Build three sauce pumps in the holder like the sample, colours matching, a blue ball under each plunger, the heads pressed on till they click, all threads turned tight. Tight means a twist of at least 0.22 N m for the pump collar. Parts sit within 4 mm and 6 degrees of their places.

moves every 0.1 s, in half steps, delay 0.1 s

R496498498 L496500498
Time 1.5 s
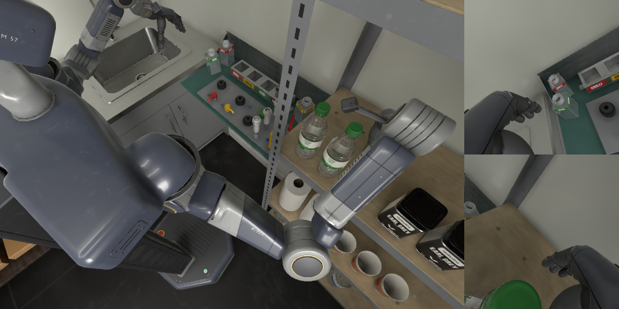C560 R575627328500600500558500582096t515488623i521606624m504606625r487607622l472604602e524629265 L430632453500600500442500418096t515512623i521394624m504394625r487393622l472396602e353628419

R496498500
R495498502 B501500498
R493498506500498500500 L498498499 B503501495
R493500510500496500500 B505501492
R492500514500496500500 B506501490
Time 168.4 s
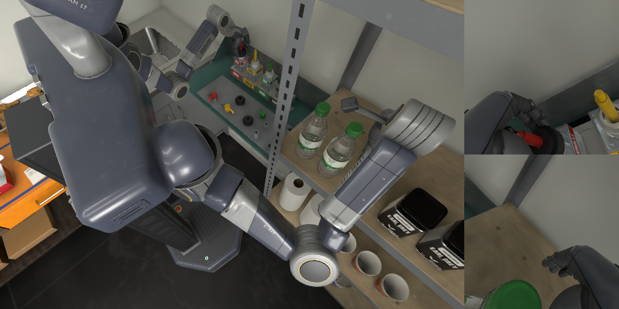C560 R574627327500600500558500581096t515488623i521606624m504606625r487607622l472604602e528630263 L494673482499600500425499434038t516480624i524427625m507427625r490460563l479461557e424662424

L497500501498602499500r500500497
L497500501500602500500r500500497l500500498
L497500501500602500500
L496500500498602499500r499499497l500499498
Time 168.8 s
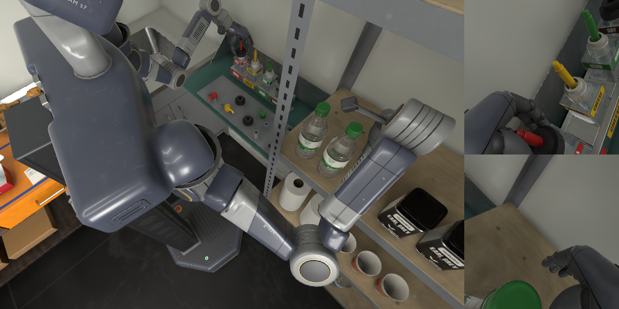C560 R574627328500600500558500581096t515488623i521606624m504606625r487607622l472604602e528630263 L494674483499600501400499505038t516480624i524427625m507427626r491460559l479461554e425653435

L496500500498602499500
L498500499498596499500
L498498499498560499500r500499499l500499499
L496498498
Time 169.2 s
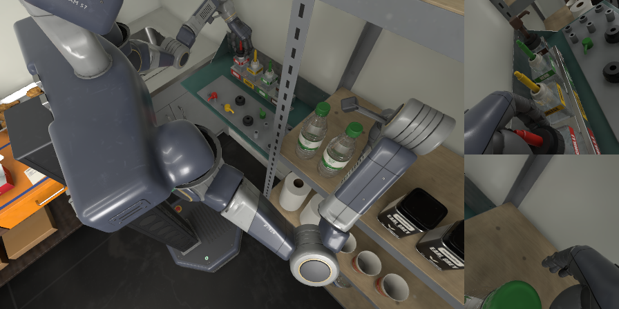C560 R574627328500600500558500581096t515488623i521606624m504606625r487607622l472604602e528630263 L494674483500600500427500569038t516480624i524427625m507427626r490459557l479460552e432637445

L496500498500504500500
Lt499480495r500499499l500499499
hold
hold
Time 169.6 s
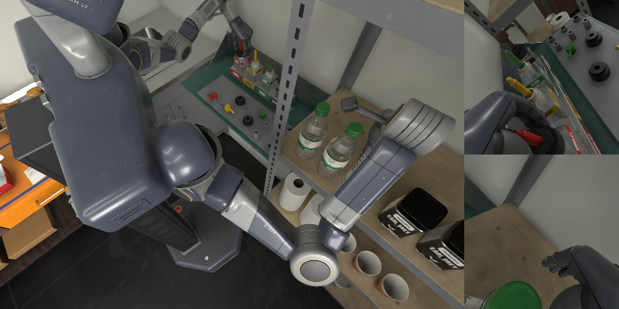C560 R574627327500600500558500581096t515488623i521606624m504606625r487607622l472604602e528630263 L494674483500600500430500572038t515480624i524427625m507427626r490458556l478459551e433637446

L498500499500496500500t500484497i499508499m499509498
L498500499500488500500t500495499i500502499m500503499
L496500500499454502500t501501500i500499500m500499500
L496500498499418502500t501502500i500498500m500498500e457572463
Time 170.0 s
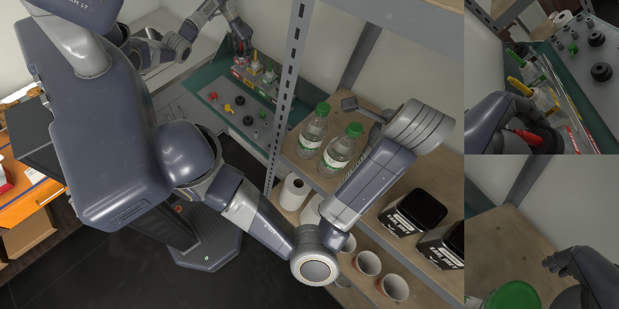C560 R575627328500600500558500581096t515488623i521606624m504606625r487607622l472604602e528630263 L494674483500600500424500565040t514481624i524427625m507426626r490458556l478458551e430641444

L496500498502402501500t501503500i500497500m500497500
L496498498502398501500t500503500i500497500m500497500
L498498499500398500500i500497500
L501498498501398498500t500501500
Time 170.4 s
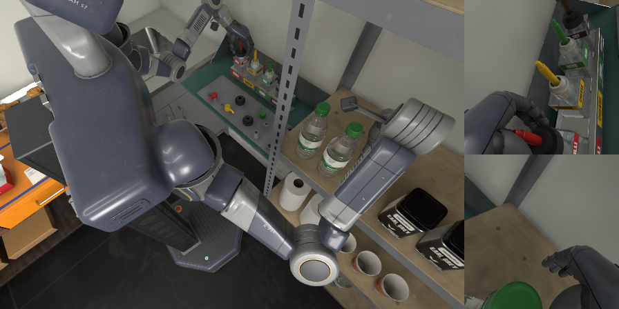C560 R574627328500600500558500581096t515488623i521606624m504606625r487607622l472604602e528630263 L493674483498600500400498497046t515484624i524423625m507422626r490458556l478458551e423657432

L501498498501398498500
L499500497500400500500r500501502l500501502
L498500499500400500500r500503503l500501503
L498500499500398500500r500502506l501503504
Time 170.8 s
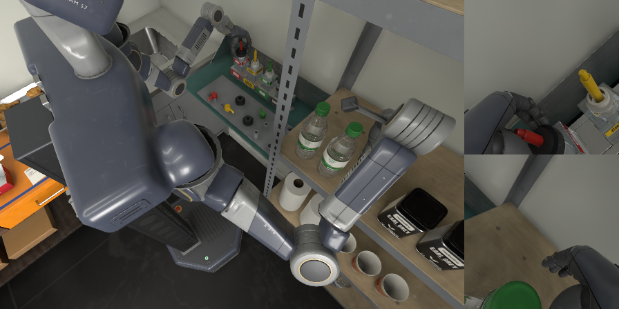C560 R574627328500600500558500581096t515488623i521606624m504606625r487607622l472604602e528630263 L494674483500600499430499429048t515485624i524422625m507422626r490458557l478459552e425663422

L498498499500398500500i499500500l501501505
L498500499499398502500m500500499r500500503
L500500500499398502500r500500502l500501503e561468515
L498500499499406502500r500500502l500500502
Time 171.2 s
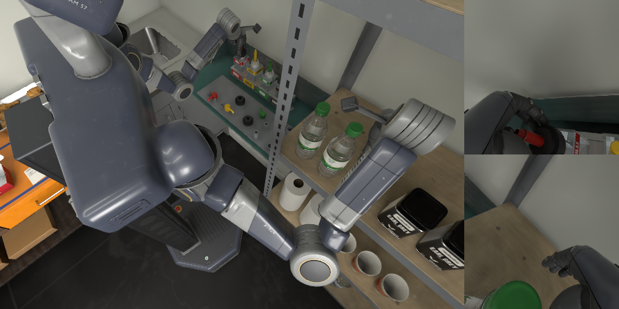C560 R574627328500600500558500581096t515488623i521606624m504606625r487607622l472604602e528630263 L494674483501600499499499400048t515485624i524422625m507422625r490460562l479461557e436660422

L498498499499440502500r500500502l500500502
Lr500500502
Lr500500502
L494498499500500500500
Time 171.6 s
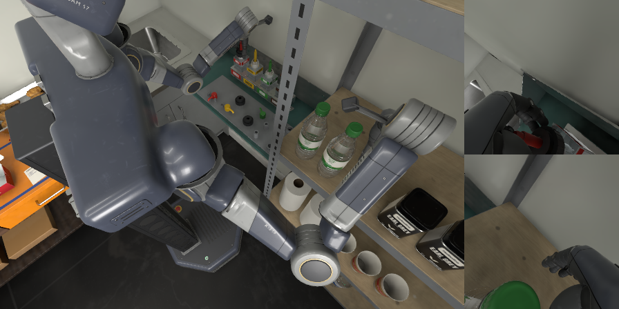C560 R575627328500600500558500581096t515488623i521606624m504606625r487607622l472604602e528630263 L494674483500600499535499406048t515485624i523422625m507422625r490460565l479461559e441656423

Lt500496500i500504500m500504500
L498500499500504500500t500495500i500505500
L498502499500514500500i500505500m500504500
L497500501500548500500t500501500i500505500m500504500
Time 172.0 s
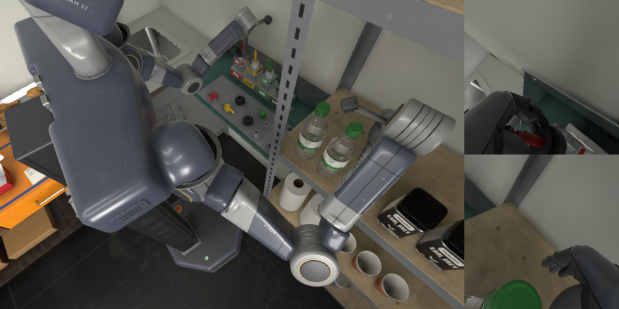C560 R575627327500600500558500581096t515488623i521606624m504606625r487607622l472604602e528630263 L494673483500600500533500406042t515482624i523425626m507425625r490460566l479461559e440657422

L497500501500584500500i501500500m500504500
L496500498501598498500t500495500i500502500m500501500
L496500498501600498500t501485498i500505499m500502499r500499498l500500498
L498498499500602500500t501478496i499509498m500506498r500500497l501500497
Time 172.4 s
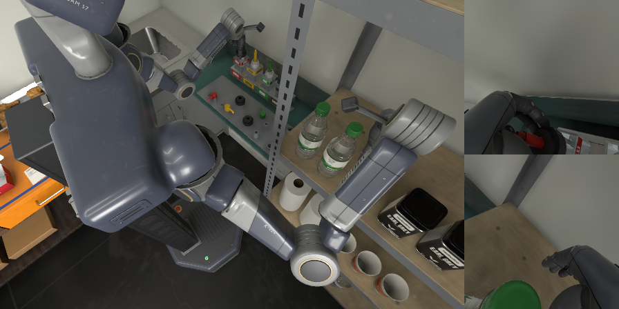C560 R574627328500600500558500582096t515488623i521606624m504606625r487607622l472604602e528630263 L494674483500600499473500404041t515483625i524426626m506427625r490460566l479461559e428663421

L498498499500602500500t501479495i499511497m500508497e461496522
L498500499499602497500t500480495i498513497m500510497r500500497l501499498
L497498501499602497500r500500497l501499498
L497498501500602500500l500500498
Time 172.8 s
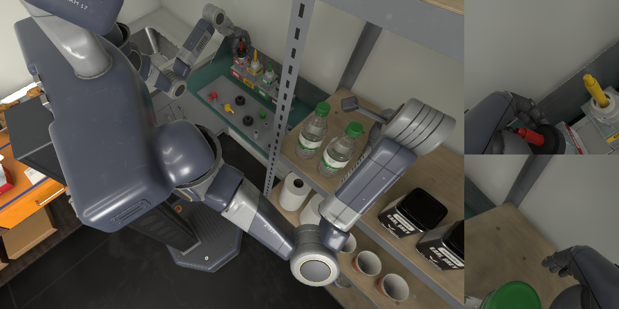C560 R575627328500600500558500581096t515488623i521606624m504606625r487607622l472604602e528630263 L494674483500600499413499450038t515480624i524426625m506427625r490460562l479460556e422661427

L498498499500602500500r500500497l500500498
L499498497501602498500
L497498497501602498500r500499497l500499498
L497498497500602500500
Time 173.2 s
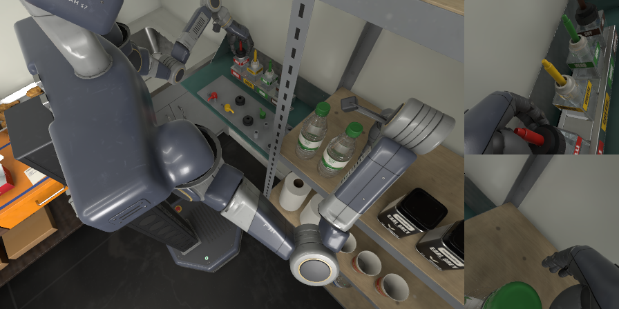C560 R574627328500600500558500581096t515488623i521606624m504606625r487607622l472604602e528630263 L494674483499600500403499524038t515480624i524426625m506427625r491460559l479460553e425649439

L496496498498594499500
L496496498498558499500r499499499l500499499
L497498497501520498500t501483496i499511498m500508498r499499499l500499499
Lt501486498i499509499m500507499
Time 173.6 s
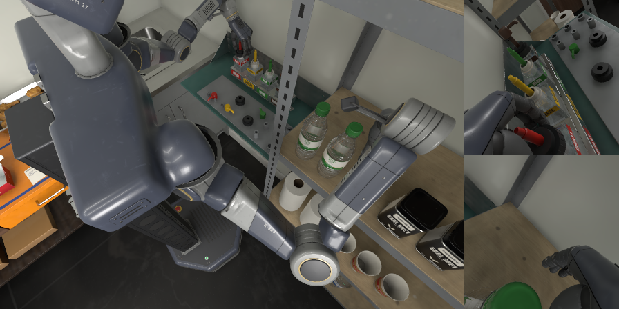C560 R575627328500600500558500581096t515488623i521606624m504606625r487607622l472604602e528630263 L494674483499600499430500571038t515480624i524426625m506427625r490459557l479459552e432637446

L496498498r500499499
hold
Lt501485497m500506498r500499499
Lt501488498i499506499m500505499
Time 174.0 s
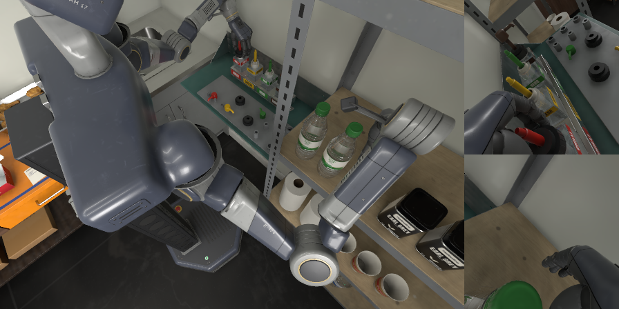C560 R574627328500600500558500581096t515488623i521606624m504606625r487607622l472604602e528630263 L493674483500600500430500571039t515481625i524427626m506427625r490458556l478458551e432637446

L498498499500498500500t500496500i500502500m500502500
L498498499500488500500t500501500i500499500m500499500r500501500
L496500498500454500500t500502500i500498500m500498500
L496500498499418502500t500503500i500497500m500497500
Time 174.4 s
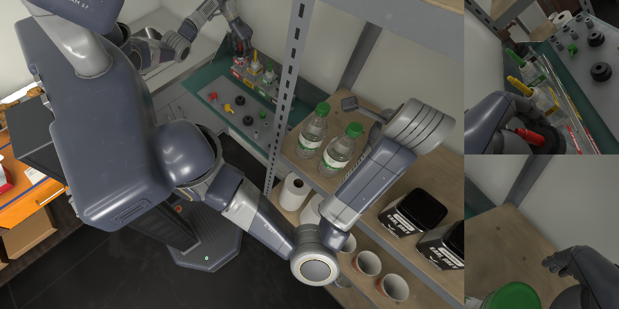C560 R575627328500600500558500581096t515488623i521606624m504606625r487607622l472604602e528630263 L494674483500600500424500565042t514482625i525425626m506426626r490458556l478458551e429641444

L496498498499402502500t500503500i500496500m500497500
L496498498500398500500
L499500497500398500500
L499498497500398500500
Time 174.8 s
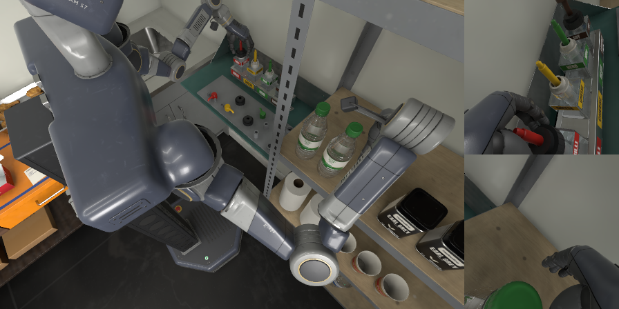C560 R574627328500600500558500581096t515488623i521606624m504606625r487607622l472604602e528630263 L493674483499600499400499497048t514485625i525421626m506423626r490459556l478458551e422657432

L499498497500398500500r500500501l500500501
L501498498500400500500r500501502l500502502
L500498500502400501500t501499500i499501500r500501505l501503503
L498500499502398501500l500501503
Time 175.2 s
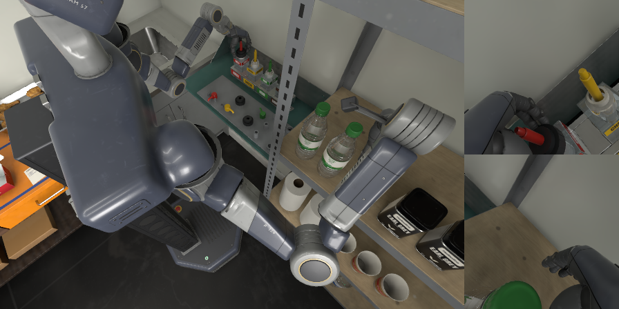C560 R574627328500600500558500581096t515488623i521606624m504606625r487607622l472604602e528630263 L494674483500600499430499429049t514486625i525421626m506423626r490459558l478459553e425663422

L499500497500398500500l501502503e539490496
L498500499499398502500r500500502l500500505
L497500501499398502500r500500502
L498500499499406502500r500500502
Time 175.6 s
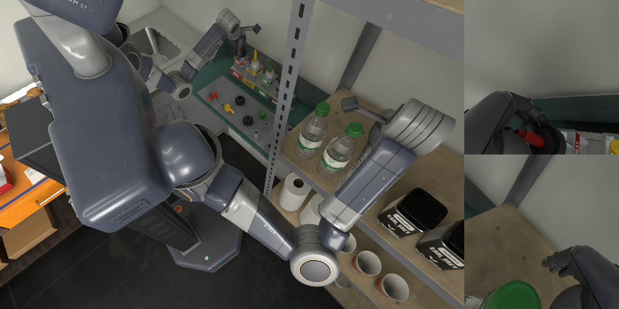C560 R574627328500600500558500581096t515488623i521606624m504606625r487607622l472604602e528630263 L493674483501600500500500400047t515485625i524422626m506423626r490460562l479461557e435660422

L499498497501442503500r500500502
L498498499502478501500r500500502
Lr500500502
L496498500r500500502
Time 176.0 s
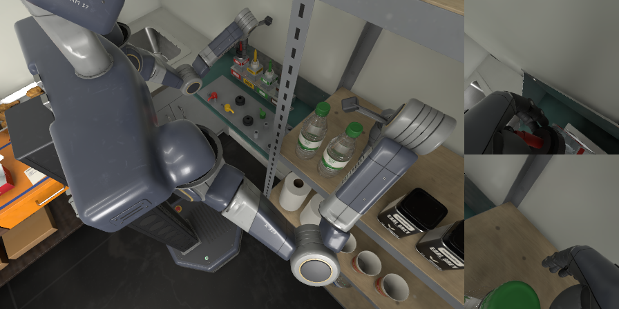C560 R575627328500600500558500581096t515488623i521606624m504606625r487607622l472604602e528630263 L494674483500600501535501406047t515485625i524422626m506423626r490460565l478461559e440657422

hold
hold
L500500500497504501500t500494500i500506500m500506500
L500500500497516501500
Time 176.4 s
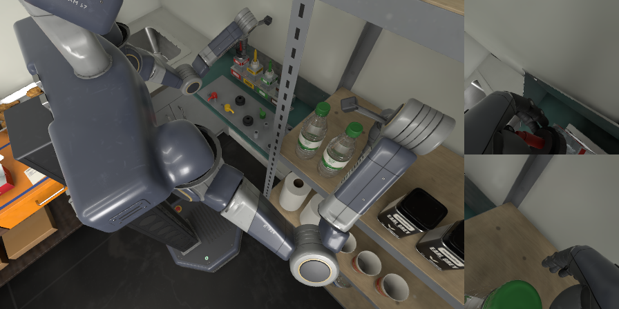C560 R574627327500600500558500581096t515488623i521606624m504606625r487607622l472604602e528630263 L494674483500600500535500406047t515485625i524422626m506423626r490460566l478461559e441656423

L500500500498548499500i500506500m500506500
L498500499498582499500t500498499i500502499m500501499
L496500498498598499500t500490498i500505499m500504498r500500499l501500499e438528496
L496500500501602498500t500483496i499508498m500508497r500500497l501500497
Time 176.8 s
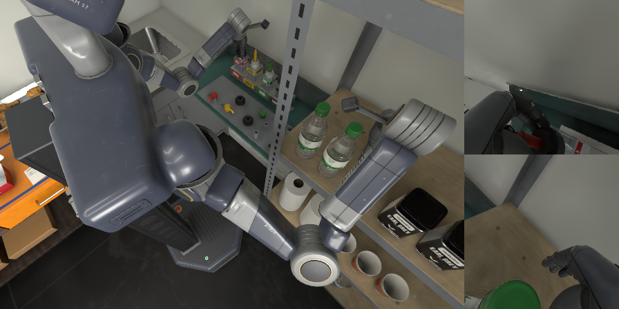C560 R575627327500600500558500582096t515488623i521606624m504606625r487607622l472604602e528630263 L494674483499600499491498400041t516482625i524427626m506426626r490460566l478461559e431661422

L497500501501602498500t500478495i499511498m500511497
L498500499500602500500r500500497
L498498499500602500500r500500497l500500498
L497498501499602497500l501500498
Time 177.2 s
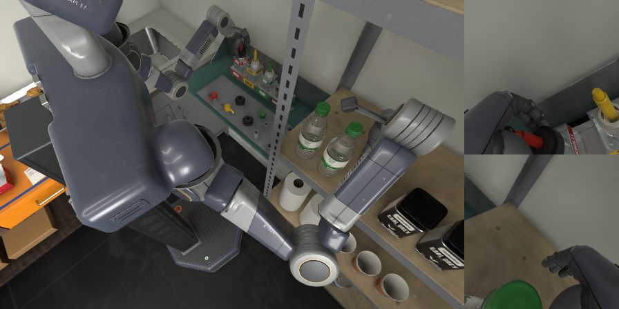C560 R574627327500600500558500581096t515488623i521606624m504606625r487607622l472604602e528630263 L494674482498600500424498435038t516480624i524428625m507427625r490460563l479461556e423662425

L497498501499602497500r500500497l501499498
L497498501498602499500r500500497l500499498
L497500501498602499500
L498500499498602499500r500499497l500500498
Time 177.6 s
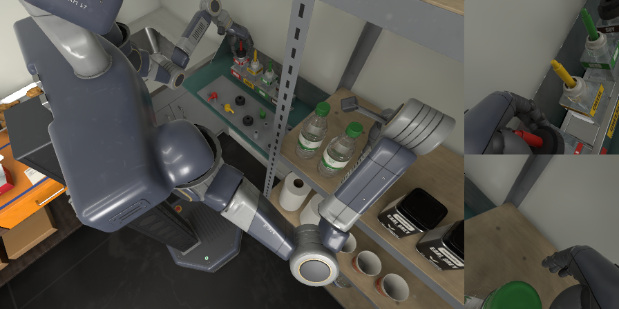C560 R574627328500600500558500581096t515488623i521606624m504606625r487607622l472604602e528630263 L494674483499600500400499506038t516480624i524428625m507427625r490460559l479460554e424652436

L498500499500602500500
L498498499500594500500l500499498
L496498498498558499500
Lr499499499
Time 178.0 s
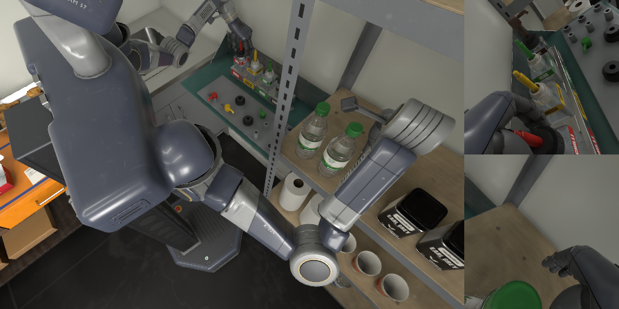C560 R575627328500600500558500581096t515488623i521606624m504606625r487607622l472604602e528630263 L494674483500600501427499569038t516480624i524428625m507427625r491459557l479459551e432637446

L496498498500504500500t500486497i499507498m499508498
Lr499498499
Li499507499
hold
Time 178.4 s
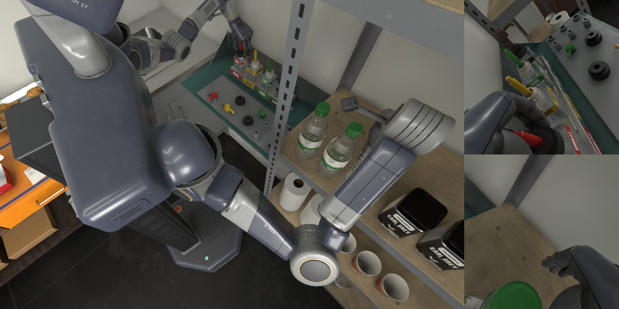C560 R574627328500600500558500581096t515488623i521606624m504606625r487607622l472604602e528630263 L494674483500600501430500572038t516481624i524428625m506427625r490457556l478459551e432636446

hold
L497498497
L497498497
hold
hold
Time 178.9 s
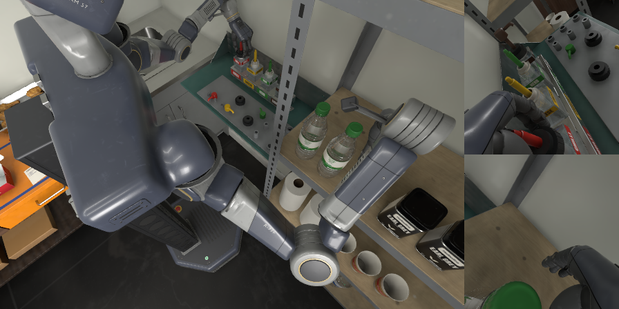C560 R574627328500600500558500581096t515488623i521606624m504606625r487607622l472604602e528630263 L494674483500600500430500572038t516481624i524428626m506427625r490457556l478459551e432637446

hold
L498498499500498500500t500493499i499504499m500504499
L498498499500488500500t500499500i500501500m500501500
L498498499502454501500t500501500i500498500m500498500
L496498498502418501500t500502500i500497500m500497500
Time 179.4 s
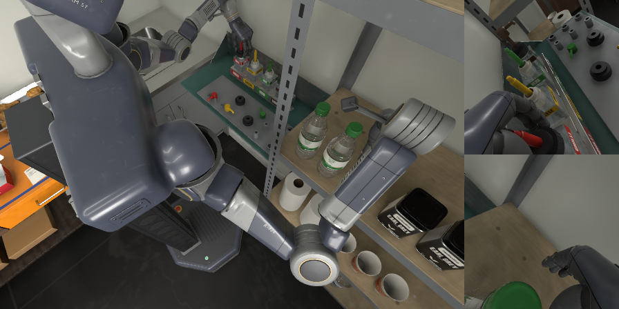C560 R575627328500600500558500581096t515488623i521606624m504606625r487607622l472604602e528630263 L494674483499600501425499566040t515482624i524427626m506426626r490457556l478459551e429641444

L495500498500400500500t500503500i500496500m500496500e456580452
L496498498498398499500
L499498497500398500500t500501500
L501498498500398500500i500498500r500500503l500500503
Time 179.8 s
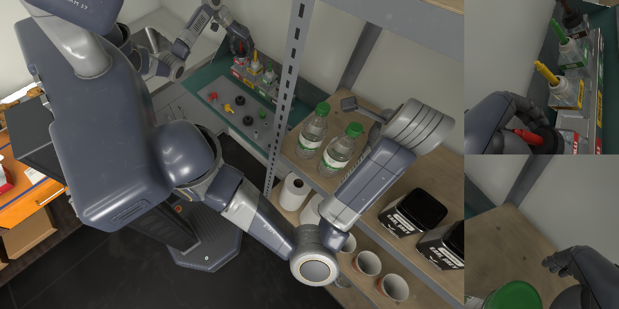C560 R574627328500600500558500581096t515488623i521606624m504606625r487607622l472604602e528630263 L494674483499600500400499498047t515485624i524423626m506422626r490457556l478459551e422657432

L501498498500400500500l500501503
L500498500500400500500i500499500r500501503
L498500499500398500500r500503504l501502505
L498500499500398500500r500502504l500500503
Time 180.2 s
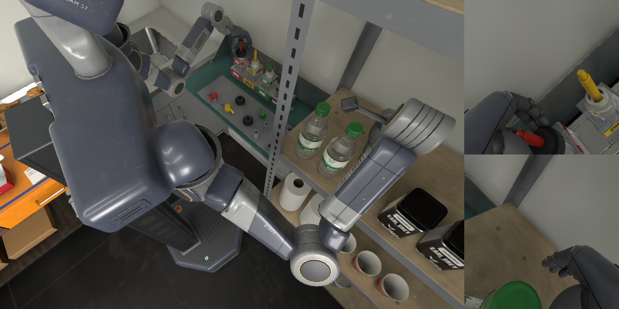C560 R575627328500600500558500581096t515488623i521606624m504606625r487607622l472604602e528630263 L494674483499600499430499429048t515485624i524422626m506422626r490458559l478460554e424663423

L498500499500398500500l500500503
L498500499501398503500r500500502l500500502
L500498500501398503500r500500502
L500498500499406502500r500500502e563460515
